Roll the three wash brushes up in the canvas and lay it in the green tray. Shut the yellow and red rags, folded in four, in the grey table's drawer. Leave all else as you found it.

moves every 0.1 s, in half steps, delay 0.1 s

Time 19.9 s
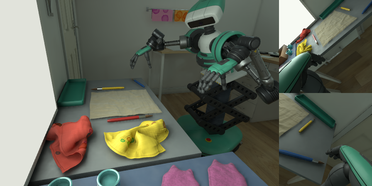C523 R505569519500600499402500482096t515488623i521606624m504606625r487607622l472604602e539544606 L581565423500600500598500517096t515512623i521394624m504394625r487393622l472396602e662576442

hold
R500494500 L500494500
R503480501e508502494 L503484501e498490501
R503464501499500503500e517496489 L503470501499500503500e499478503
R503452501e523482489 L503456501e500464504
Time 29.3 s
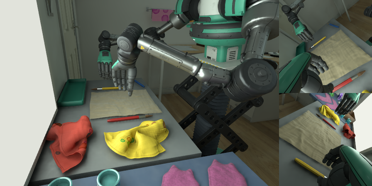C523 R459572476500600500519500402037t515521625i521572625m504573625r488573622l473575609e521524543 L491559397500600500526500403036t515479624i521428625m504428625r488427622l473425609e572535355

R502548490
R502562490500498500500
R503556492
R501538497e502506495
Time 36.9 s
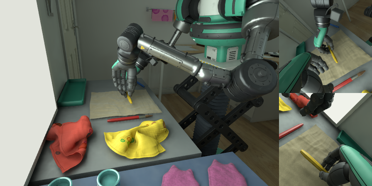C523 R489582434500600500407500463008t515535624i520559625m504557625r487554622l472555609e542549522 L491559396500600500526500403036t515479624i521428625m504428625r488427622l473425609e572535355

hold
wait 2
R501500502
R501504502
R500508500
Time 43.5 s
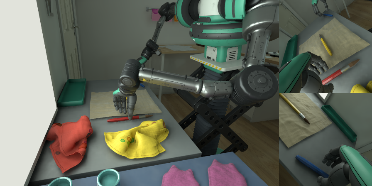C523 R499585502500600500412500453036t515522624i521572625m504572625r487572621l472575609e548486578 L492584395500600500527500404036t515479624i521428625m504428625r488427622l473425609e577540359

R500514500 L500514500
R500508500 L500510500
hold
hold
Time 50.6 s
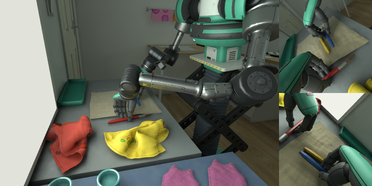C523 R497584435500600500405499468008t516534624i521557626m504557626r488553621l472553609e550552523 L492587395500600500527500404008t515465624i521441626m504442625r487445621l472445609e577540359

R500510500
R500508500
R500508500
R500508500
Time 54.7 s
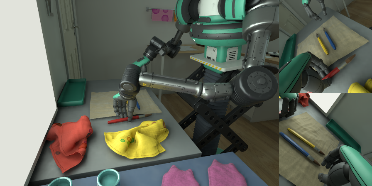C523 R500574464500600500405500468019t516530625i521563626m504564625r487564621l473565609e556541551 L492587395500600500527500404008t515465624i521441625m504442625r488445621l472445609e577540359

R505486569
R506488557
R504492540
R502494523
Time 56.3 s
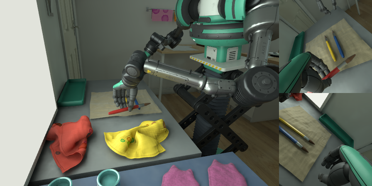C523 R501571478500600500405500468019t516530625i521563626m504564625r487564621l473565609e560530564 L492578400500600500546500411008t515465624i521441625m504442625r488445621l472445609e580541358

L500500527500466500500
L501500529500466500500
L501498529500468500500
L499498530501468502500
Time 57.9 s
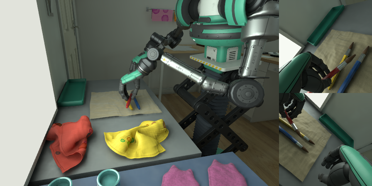C523 R501571478500600500405500468019t516530625i521563626m504564625r487564621l473565609e560530564 L491577423500600500599500486008t515465624i521441625m504442625r488445621l472445609e588554382

L499498530500468500500e492508537
L501500529500468500500e485502523
L501504529498468501500e479500512
R500500500 L502512530498476501500e478498504
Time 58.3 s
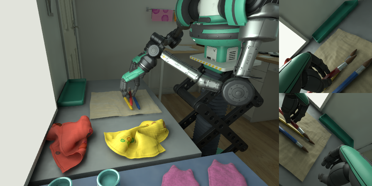C523 R501571478500600500405500468019t516530625i521563626m504564625r487564621l473565609e559530564 L491578429500600500600500510008t515465625i521442625m504442625r488445621l472445609e585555388

L502516532500484500500e478496500
L502518526e483496497
L502516517e488496495
L502510508500500500500e495498494
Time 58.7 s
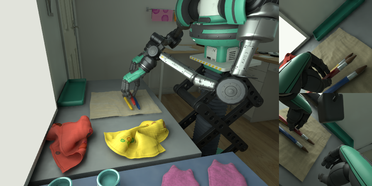C523 R501572478500600500405500468019t516530625i521563626m504564625r487564621l473565609e559530564 L492582435500600500599500517008t515465625i521442625m504442625r488445621l472445609e582554388

hold
hold
L502504499t501487496m500503499
L500506500
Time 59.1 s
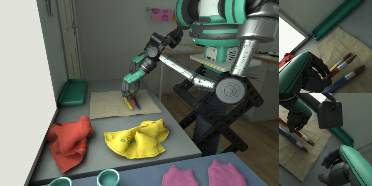C523 R501572478500600500405500468019t516530625i521563626m504564625r487564621l473565609e560530564 L492582435500600500599500517008t515465625i521442625m504442625r488445621l472445609e581554387

L500508500
L500506500
hold
L500502500
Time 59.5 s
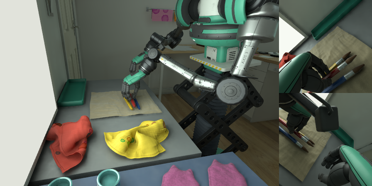C523 R501572478500600500405500468019t516530625i521563626m504564625r487564621l473565609e560530564 L492583435500600500599500517008t515465625i521442625m504442626r488445621l472445609e582554387

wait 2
Lt501490497i500506498m500503499
Lt500497499i500502499m500501499
Lt500501500i500499500m500499500r500499500
Lt500501500i500499500m500498500r500498500l500498500
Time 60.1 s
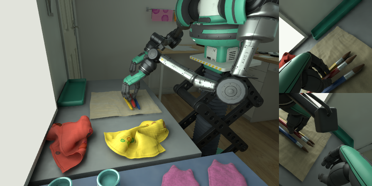C523 R501572478500600500405500468019t516530625i521563626m504564625r487564621l473565609e560530564 L492584435500600500599500517010t515466625i521441625m504442625r488445621l472445609e582554387

Lt500502500i500498500m500498500r500497500l500497500
Lt500502500i500497500m500497500r500497500l500496500
Lt500504500i500496500m500497500r500495500l500495500
Lt500502500i500498500r500494500l500493500
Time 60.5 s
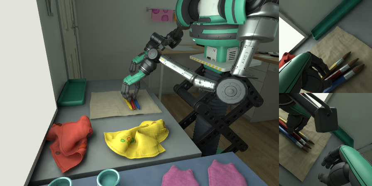C523 R501572478500600500405500468019t516530625i521563626m504564625r487564621l473565609e560530564 L492584435500600500599500517015t515468625i521438625m504439626r488442621l472441609e582554387

Ll500494500
hold
hold
Lt500499499
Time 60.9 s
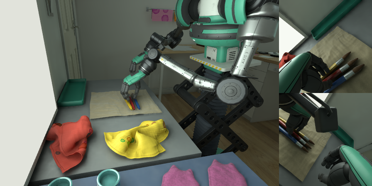C523 R501572478500600500405500468019t516530625i521563626m504564625r487564621l473565609e560530564 L492584435500600500599500517017t515469624i521437625m504437626r488437621l472435609e582554387

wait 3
Rt499499500i500502500m500502500r500502500l500503500 L502492495t500503500i500497500m500497500r500497500l501497500
Rt499494500i500507500m500507500r500507500l500508500 L504484489t500508500i500493500m500492500r500492500l501492500
R503504492 L517480480
R506508486 L531482472
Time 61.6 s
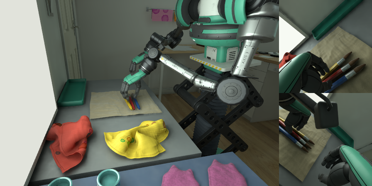C523 R501572478500600500405500468026t515527625i521567626m504568625r487568621l473570609e560530564 L492582433500600500599500517026t515473624i521433625m504432626r488432621l473430609e583554385

R507510479l500501500 L543488465500502500500
R506512477500498500500 L550494462
R507514474 L555498462499504498500
R509516473 L555500462
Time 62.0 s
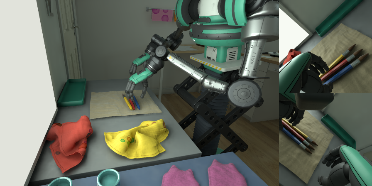C523 R502574473500600500405500467031t514524625i521570626m504571625r487571621l473573609e560535559 L502579426499600500599501516032t515477624i521430625m504429626r488429621l473427609e593553378

R507520474 L553504463500502500500
R508524476 L550508466502502499500
R509530478500498500500 L543516474
R508534480 L533522481e534480470
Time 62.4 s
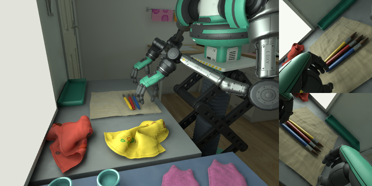C523 R504579468500600500405500467032t514524625i521570626m504571625r487571621l473573609e561540554 L513580419500600500599500514032t515477624i521430625m504429626r488429621l473427609e604549369

R505532488 L522522489e523486478
R504524494 L513518496
R501514497
hold
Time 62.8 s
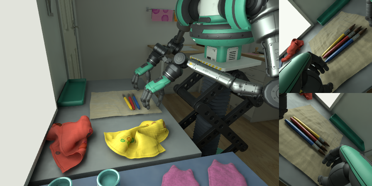C523 R505585465500600500406500467032t514524625i521570626m504571625r487571621l473573609e562541553 L517585417500600500599500514032t515477624i521430625m504429626r488429621l473427609e607547366

R500500500 L500500500
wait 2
R500502500 L497502499
R498502501
R497506499 L497504499
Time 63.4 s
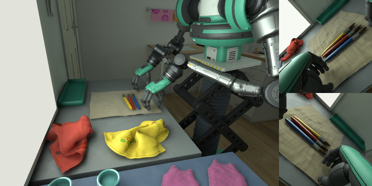C523 R505585465500600500406500467032t514524625i521570626m504571625r487571621l473573609e562541553 L517585416500600500599500514032t515477624i521430625m504429626r488429621l473427609e607548366

R495506498 L496506500
R496506497 L496506500
R497504499 L497504499
hold
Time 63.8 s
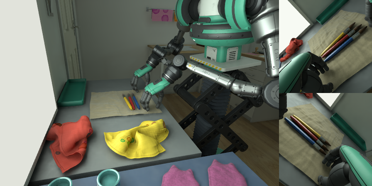C523 R504587465500600500406500467032t514524625i521570626m504571625r487571621l473573609e562542552 L516586416500600500599500514032t515477624i521430625m504429626r488429621l473427609e607548367

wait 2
L500500500
R500502500 L500502500
L500504500
R500504500 L500504500
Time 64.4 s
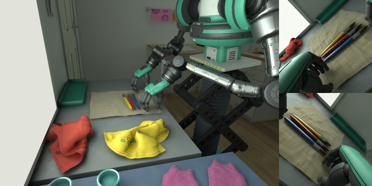C523 R504587465500600500406500467032t514524625i521570626m504571625r487571621l473573609e562542552 L516587416500600500599500514032t515477624i521430625m504429626r488429621l473427609e607548367

L500504500
R500504500
L501502502
Rt501499499
L500502500
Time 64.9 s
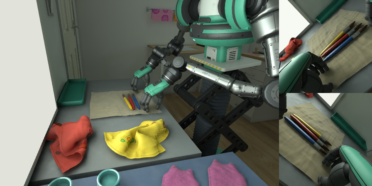C523 R504588465500600500406500467032t515524624i521570626m504571625r487571621l473573609e562542552 L516587416500600500599500514032t515477624i521430625m504430625r488429621l473427609e607548367

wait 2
Rt500504501i500494500m500495500r500495500l500496500 Lt500495500i500505500m500505500r500504500l500504500
hold
R502504499t500504500i500493500m500495500r500495500l500495500 Lm500505500r500504500l500504500
Rt500506500i500493500m500495500r500495500l500495500 L500504500t500496500i500505500m500505500r500504500l500505500
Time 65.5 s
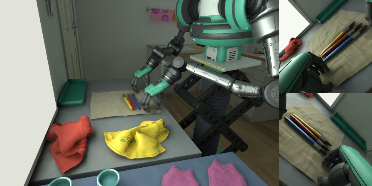C523 R504588465500600500406500467025t515525625i521565626m504566625r487566621l473569609e562542552 L516587416500600500599500514024t515473624i521434625m504434625r488432621l473430609e607548367

R501504502i500494500m500495500r500495500l500495500 Li500505500m500505500r500504500l500505500
R501502502t500505500i500493500m500495500r500495500l500495500 Lt500497500m500505500r500504500l500505500
Rt500505500i500493499m500495500r500495500l500495500 L502502499t500497500i500505500m500505500r500504500l500505500
Rt500505500i500493499m500495500r500495500l500494500 Lt500497500i500505500m500505500r500504500l500505500
